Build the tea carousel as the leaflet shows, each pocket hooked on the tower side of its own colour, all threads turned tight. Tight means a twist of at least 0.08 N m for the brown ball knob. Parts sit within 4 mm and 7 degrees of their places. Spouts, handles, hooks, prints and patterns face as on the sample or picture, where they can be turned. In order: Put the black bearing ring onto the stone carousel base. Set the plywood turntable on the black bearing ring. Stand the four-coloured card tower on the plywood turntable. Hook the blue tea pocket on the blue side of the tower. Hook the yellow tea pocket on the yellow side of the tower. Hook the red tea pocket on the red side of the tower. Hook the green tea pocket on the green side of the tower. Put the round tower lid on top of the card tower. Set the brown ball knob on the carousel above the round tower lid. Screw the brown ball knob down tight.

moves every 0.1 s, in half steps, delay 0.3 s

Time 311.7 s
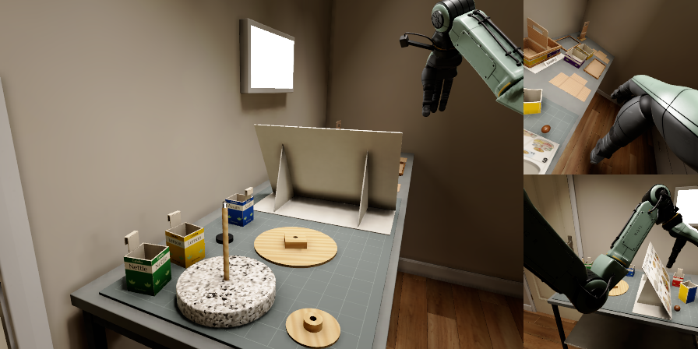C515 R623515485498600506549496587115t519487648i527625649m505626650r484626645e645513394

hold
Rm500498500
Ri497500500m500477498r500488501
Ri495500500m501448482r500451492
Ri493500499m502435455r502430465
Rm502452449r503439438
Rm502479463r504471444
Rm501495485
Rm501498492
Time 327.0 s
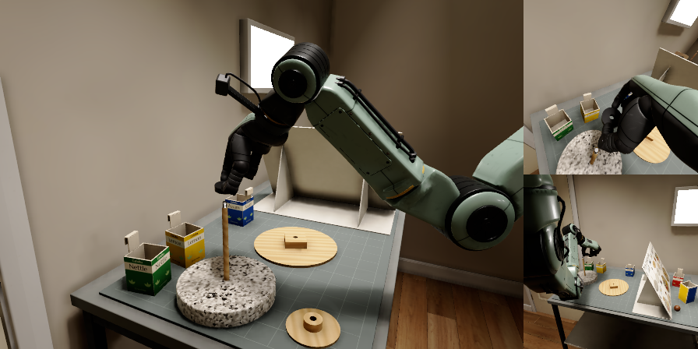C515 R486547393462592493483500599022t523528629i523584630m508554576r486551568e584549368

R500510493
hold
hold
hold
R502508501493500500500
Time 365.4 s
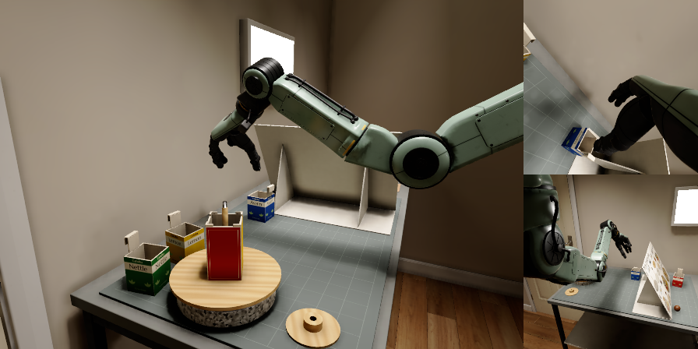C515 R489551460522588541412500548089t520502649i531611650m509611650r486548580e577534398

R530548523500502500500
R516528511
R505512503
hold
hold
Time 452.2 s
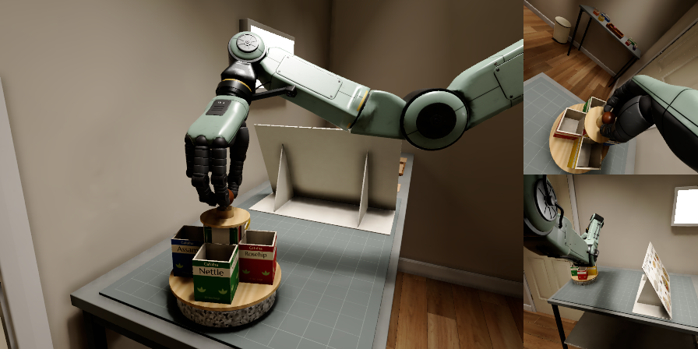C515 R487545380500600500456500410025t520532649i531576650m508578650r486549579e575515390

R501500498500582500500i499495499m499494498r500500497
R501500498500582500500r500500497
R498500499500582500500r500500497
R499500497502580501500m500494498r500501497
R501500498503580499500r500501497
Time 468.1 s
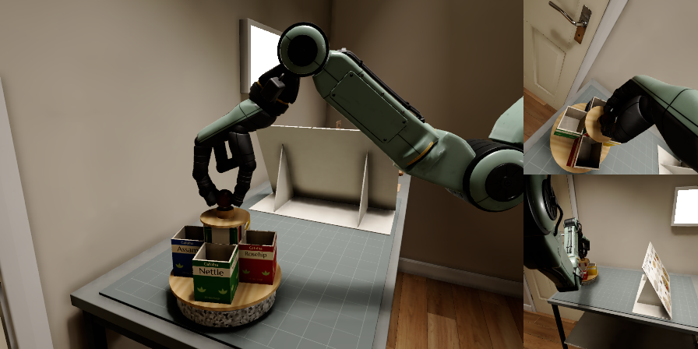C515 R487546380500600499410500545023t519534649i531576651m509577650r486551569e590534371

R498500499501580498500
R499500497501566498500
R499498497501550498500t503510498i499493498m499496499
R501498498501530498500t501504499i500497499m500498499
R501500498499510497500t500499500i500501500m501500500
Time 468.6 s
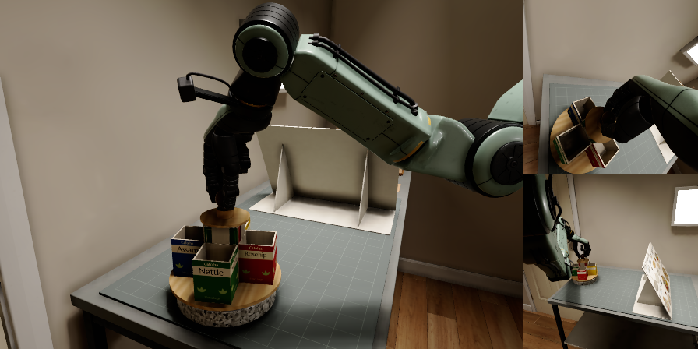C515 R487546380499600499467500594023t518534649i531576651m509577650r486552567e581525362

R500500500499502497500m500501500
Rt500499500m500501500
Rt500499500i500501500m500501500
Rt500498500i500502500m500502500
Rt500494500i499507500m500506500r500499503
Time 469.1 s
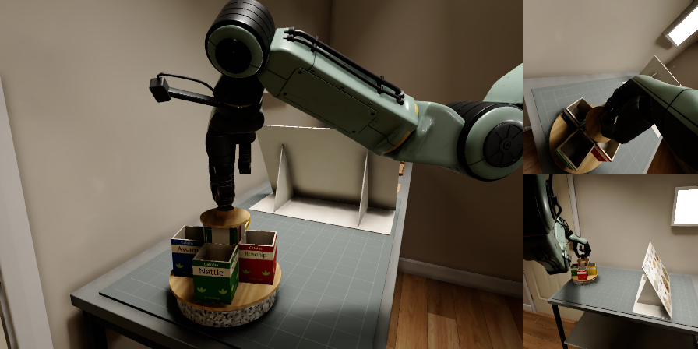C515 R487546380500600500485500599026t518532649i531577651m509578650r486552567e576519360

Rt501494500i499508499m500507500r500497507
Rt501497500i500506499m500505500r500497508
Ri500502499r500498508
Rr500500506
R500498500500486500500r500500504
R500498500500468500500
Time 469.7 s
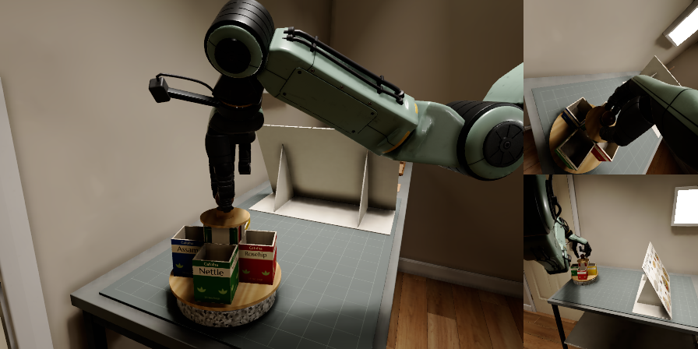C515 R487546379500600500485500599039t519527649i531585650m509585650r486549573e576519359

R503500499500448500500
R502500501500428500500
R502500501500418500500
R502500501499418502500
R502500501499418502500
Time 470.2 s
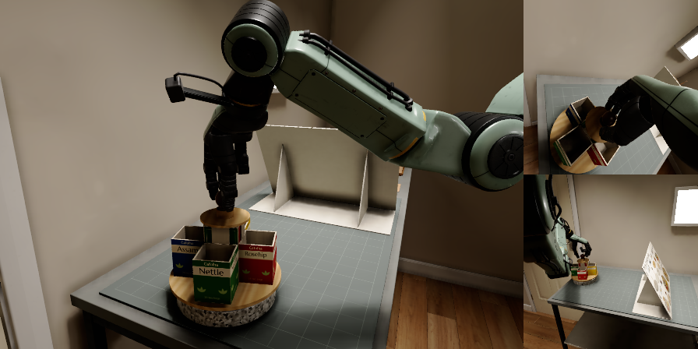C515 R487546379500600500462500593039t519527649i531585650m509585650r486548579e580524361

R501500503499418502500
R501500503497420501500
R501500503498420499500
R499500502498420499500
R499500502497420501500
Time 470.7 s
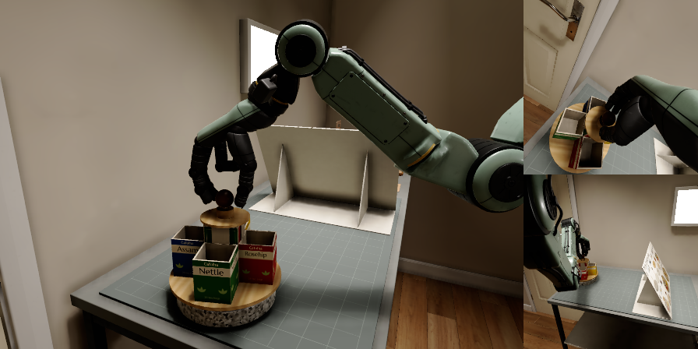C515 R487546379500600501408500538039t519527649i531585650m509585650r486548579e590534371

R499500502497420501500
R499498502497420501500t500501500m500499500
R502498501498420499500t500504500i500497500m500495500
R501500503498420499500t500505500i500496500
R499500502498428499500t500505500i500496500m500495500
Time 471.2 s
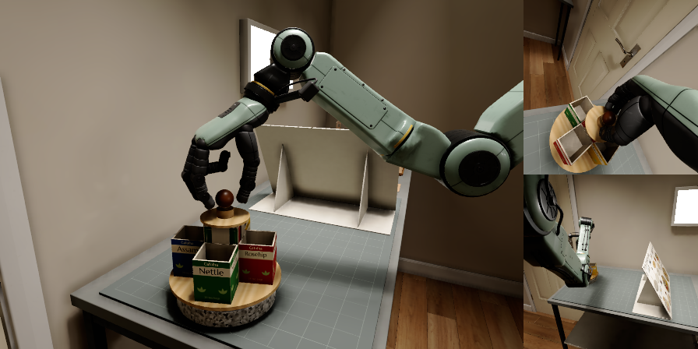C515 R487546380500600501407500462039t519527649i531585650m509585650r486548579e587531382

R500498500498446499500t500504500i500496500m500495500
R500498500498466499500t500504500i500496500m500495500
R500498500498484499500t500504500i500496500m500495500
R502498501500504500500t500499500i500496500m500499500
R502500501500526500500t500502499i500500499m500498499
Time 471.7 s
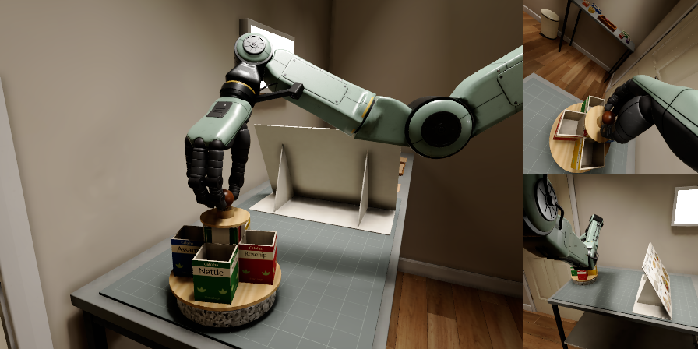C515 R487546380500600501452500412028t519533649i531581650m509579650r486548579e576517389

R502500501500548500500t501506498i500499499m499496498r500500499
R503500499500568500500t501511498i499498499m499495498r500500496
R501500498500578500500t501511498i499496500m499495498
R502500497500580500500i499496499m500495498r500500496
R502500497500580500500t501509498i500495499r500500497
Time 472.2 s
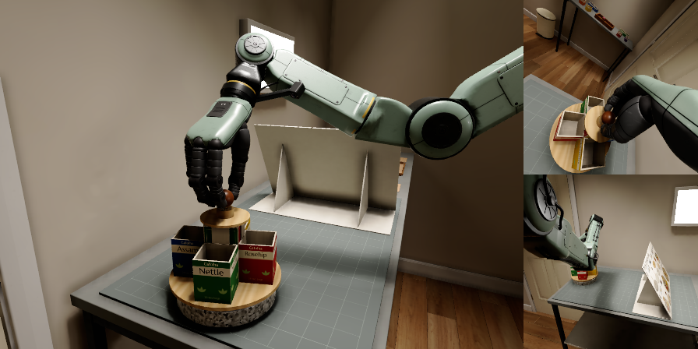C515 R487546380500600500442500419025t519534648i531578649m508577650r486548579e578520389

R499500497500580500500m500494498r500500497
R499500497502580501500r500501497
R499500497503580499500
R499500497501580498500i499496499m500495498r500501497
R499500497503580499500
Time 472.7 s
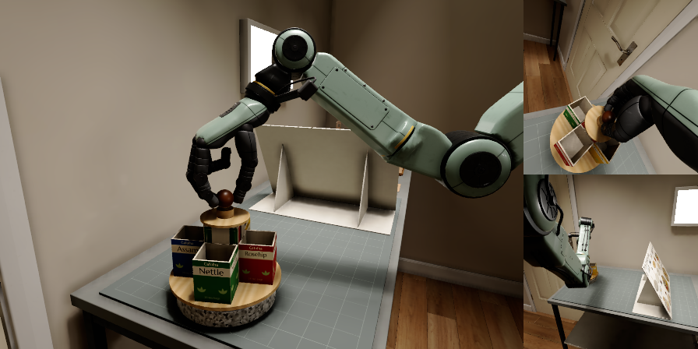C515 R487546380500600499402500482023t519535649i531578650m508576650r486548573e589533380

R498500496503580499500r500501497
R498500496501582498500
R498500496501584498500
R497500498503584499500r500501499
R497500498503578499500
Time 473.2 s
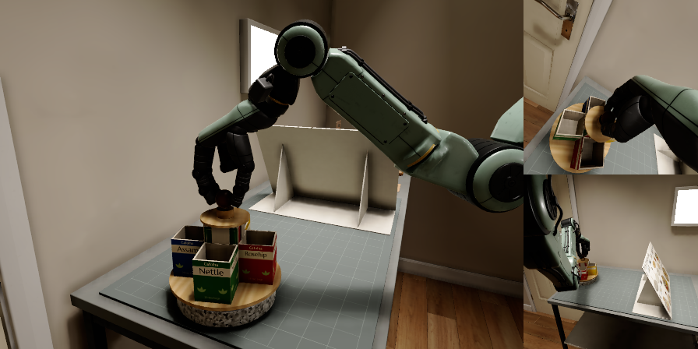C515 R487546380500600499417500556023t519535649i531578650m508576650r486550569e589533368

R498500499501560498500
R498498499501540498500t501506499i500498500m500497499
R498498499501522498500t500501500i500499500m500499500
Rt500499500i500501500m500501500
R498500499
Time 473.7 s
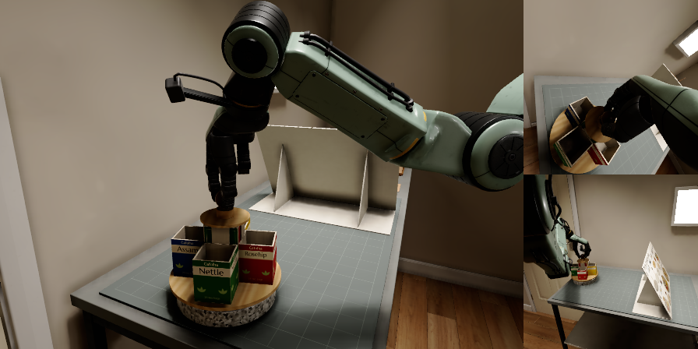C515 R487546380499600500476500597023t519535649i531577650m508576650r486551567e578522360

Rt501499500i500501500m500501500
Ri500502500m500501500
Rt501496500i500504500m500504500
Rt501494500i500506500m500508500r500498505
Rt500495500r500499506
Rt500498500i500502500m500504500r500499508
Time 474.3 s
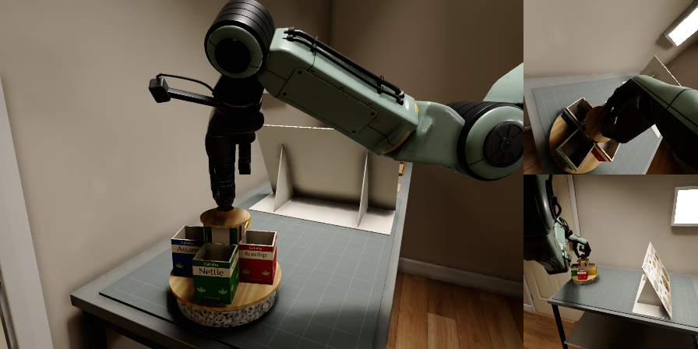C515 R487546379500600500485500599027t519533649i531579650m508578650r486551567e576519359

R500500500500496500500r500499507
R500500500500480500500m500499500r500499506
R502500501500460500500
R504500501500438500500
R502500501500424500500
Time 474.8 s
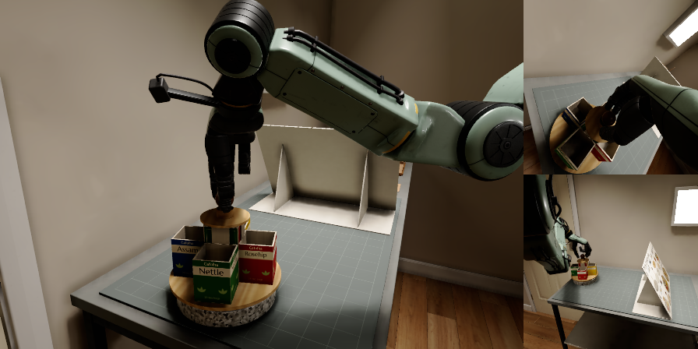C515 R487546379500600500484500599038t519527649i531585650m508585650r486549576e576519359

R502500501500418500500
R502500501499418502500
R502500501499418502500
R501500503498420499500
R501500503498420499500
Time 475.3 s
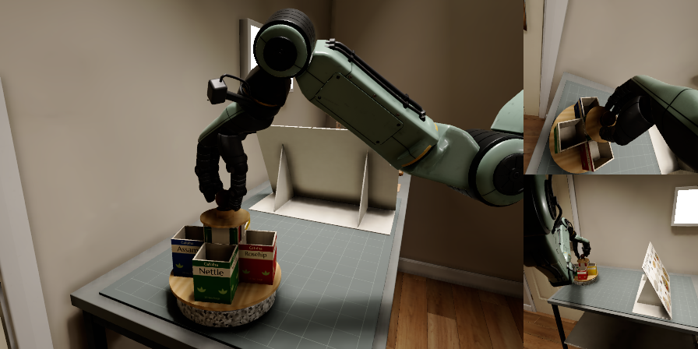C515 R487546379501600501431500572038t519528649i531585650m508585650r486549579e586531365

R501500503497420501500
R499500502497420501500
R499498502497422501500
R501500503497422501500
R499500502498420499500t500503500i500499500m500497500
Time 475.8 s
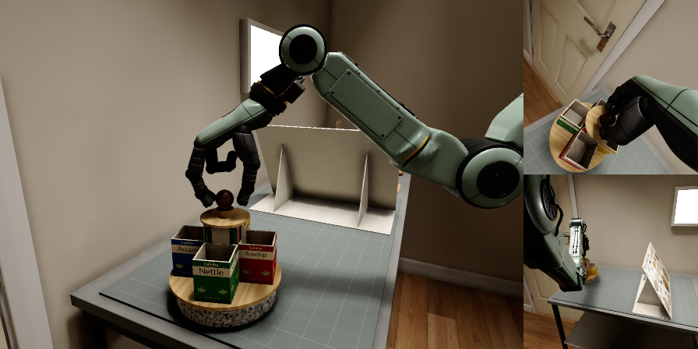C515 R487546380500600501400500502038t519528649i531585650m508585650r486549579e590534376

R499500502498418499500t500506500i500496500m500494500
R500498500498420499500i500496500
R502498501498434499500t500505500i500496500m500494500
R500498500498454499500t500502500i500496500m500494500
R500500500498474499500t500500499i500496500m500494500
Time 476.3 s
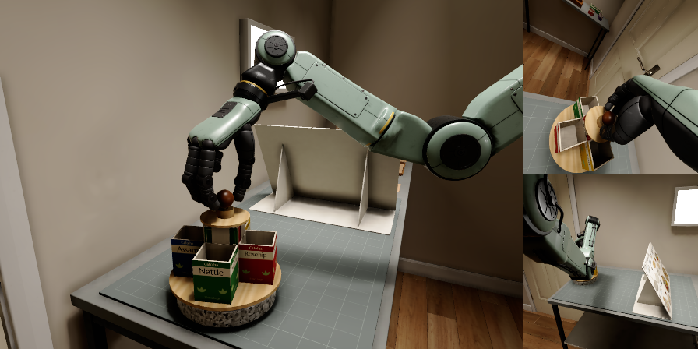C515 R487546380499600501427500431033t519530649i531583650m508582650r486549579e582525386

Ri500496500m500500499
R502500501501514498500t500502499i500501500m500498499
R502500501501534498500t501507499i500499499m500497498
R502500501500556500500t501510499i499497499m500494499r500500496
R503500499500574500500t501511498i499495499m500493498
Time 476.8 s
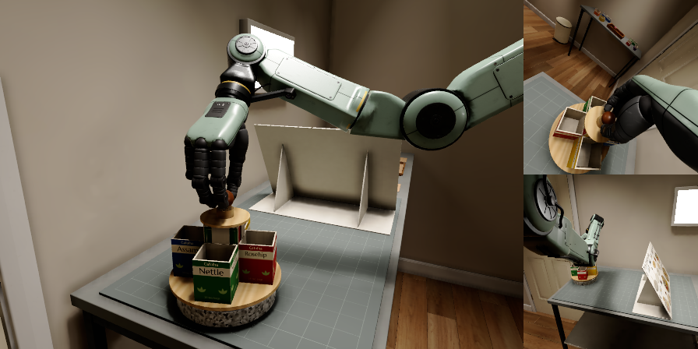C515 R487546380499600500459500409025t519532649i531578650m508575651r486549579e575514390

R504500498500580500500i499495499
R502500497500580500500t501509498r500500497
R501500498500580500500r500500497
R502500497502580501500r500500497
R501500496502580501500r500501497
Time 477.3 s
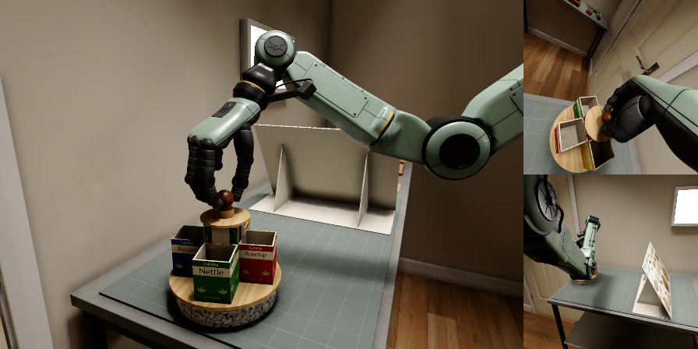C515 R487546380500600500417500445022t519535648i531578650m508576650r486549576e584528385

R499500497502580501500
R499500497501580498500r500501497
R499500497501582498500
R499500497503582499500r500501497
R498500496503582499500
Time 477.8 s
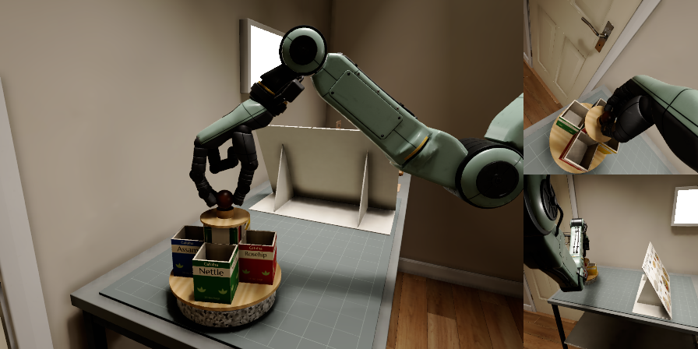C515 R487546380500600499402500519022t519535649i531578650m508575650r486550571e591535374

R498500496503584499500
R498500496501584498500
R498500496501570498500
R497500498503554499500t502509498r500501500
R498500499500534500500t501504499i500498500m500497499
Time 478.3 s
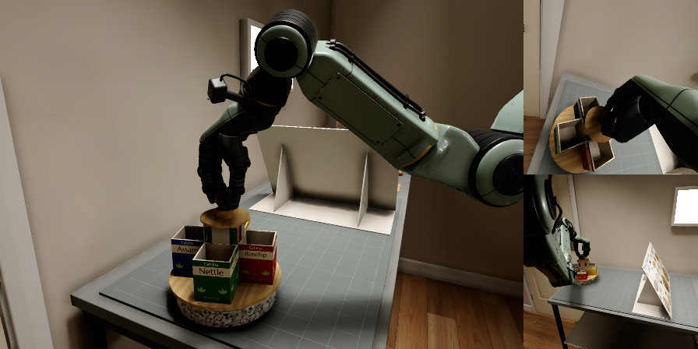C515 R487546380500600499445500583022t519535649i531577650m508575650r486551568e584529363

R498500499500514500500t501500500i500501500m500501500r500499500
Rr500499500
Rt500499500i500501500m500501500
Ri500501500m500501500
Rt500498500i500502500m500501500
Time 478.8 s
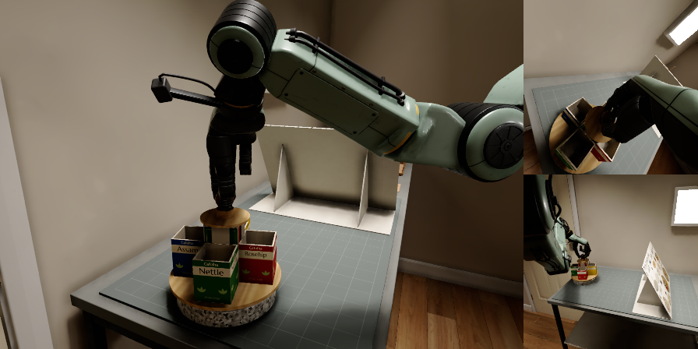C515 R487546380499600500485500599024t518534649i531578650m508576650r486552568e576519360

Rt501495500i500505500m500506500r500500501
Rt501494500i500506500m500510499r500498506
Rt501496500i500504500m500508499r500497508
Rm500503499r500498508
R500500500500492500500m500499500r500500506
R500500500500474500500
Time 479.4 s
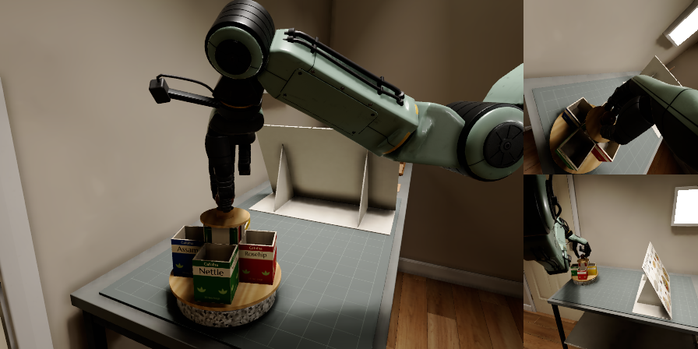C515 R487546379500600500485500599035t519529649i531583650m508583650r486550569e576519359

R503500499500454500500r500500503
R502498501500434500500
R502500501500420500500
R503500502500418500500
R502500501500418500500
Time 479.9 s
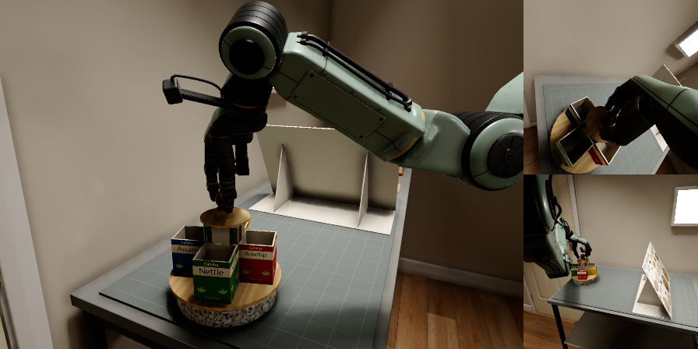C515 R487546379500600500466500594039t519527649i531585650m508585650r486548579e580524361

R501500503499418502500
R501500503497420501500
R501500503497420501500
R499498502497420501500
R499500502498420499500
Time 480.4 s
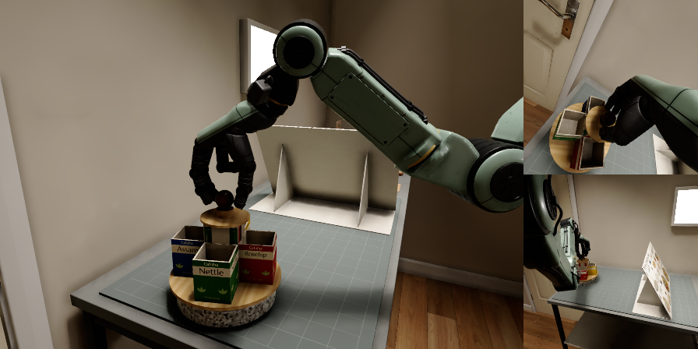C515 R487546379500600501409500542038t519527649i531585650m508585650r486548580e590534370

R499500502498420499500
R499500502497420501500
R501498503497420501500t500503500i500497500m500497500
R501498503498420499500t500505500i500495500m500495500
R499500502498424499500t500505500m500495500
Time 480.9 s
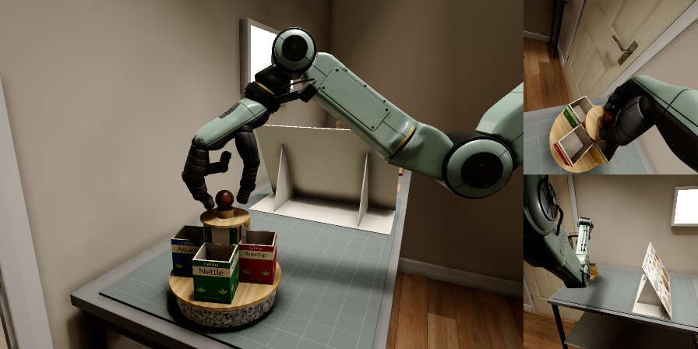C515 R487547380500600501406501467038t519527649i531585650m508585650r486548580e588531381

R500500500498440499500t500505500i500495500m500495500
R500498500498458499500t500504500i500495500m500495500
R500498500498480499500t500504500i500495500m500495500
R502498501500500500500t500499500i500500499m500495500
R502498501500520500500t500503499i500498499m500499499
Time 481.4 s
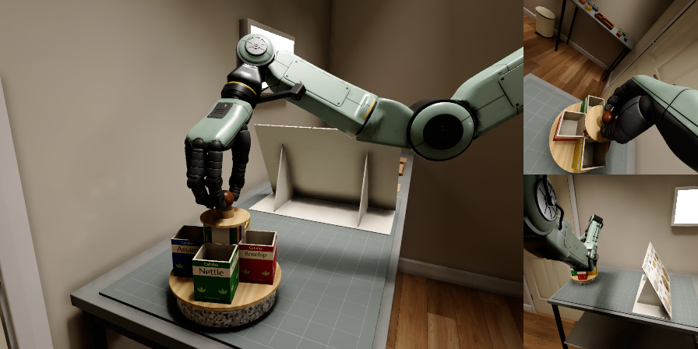C515 R487547380499600500450500413028t519532649i531579650m508580650r486548580e577518389

R502500501500540500500t501507498i499496499m500497498r500501497
R502500501500560500500t501511497i499495499r500500496
R503500499500576500500i499495499m500496499
R501500498500580500500i499494499r500500497
R501500498500580500500m499496498r500500497
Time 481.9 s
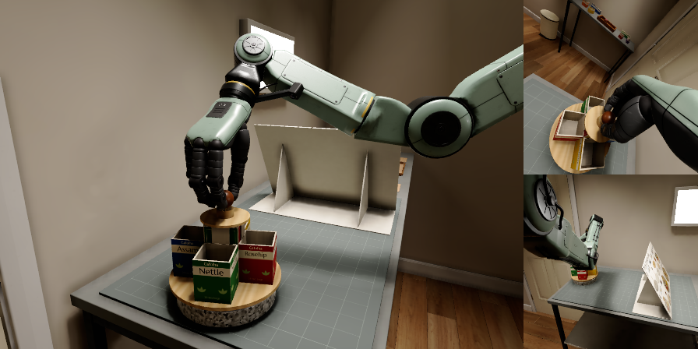C515 R487546380500600500445500417024t519534649i531578650m508576650r486548579e578519389

R501500498500580500500t502509498r500500497
R501500498503580499500r500501497
R499500497503580499500r500501497
R499500497501580498500
R499500497501578498500r500501497
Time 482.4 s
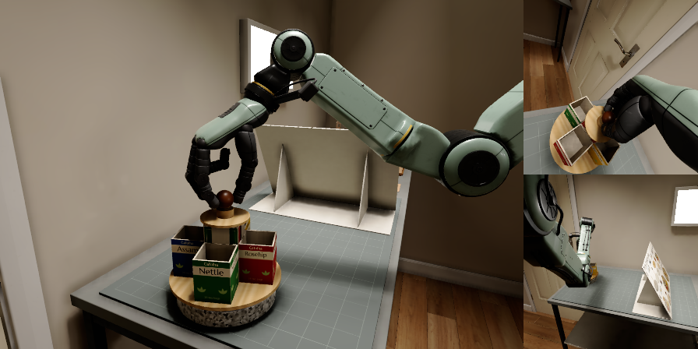C515 R487546380500600499403500478022t519535648i531577650m508576649r486548574e589533380

R499500497503580499500
R499500497503582499500
R499500497501582498500m500497499r500501498
R499500497501582498500
R498500496502580497500
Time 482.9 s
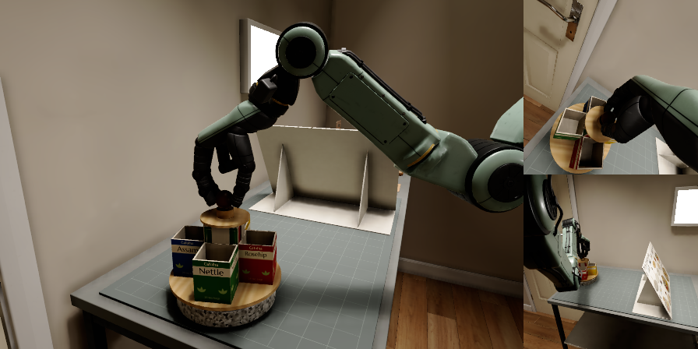C515 R487546380499600499415500553022t519535648i531577650m507576649r486550569e589534369

R499500497502566497500
R498500499501548498500t502507499i499495499m500498500
R498500499501528498500t501503500i500498500m500499500
Rt501500500i500501500m500501500
Rt501500500
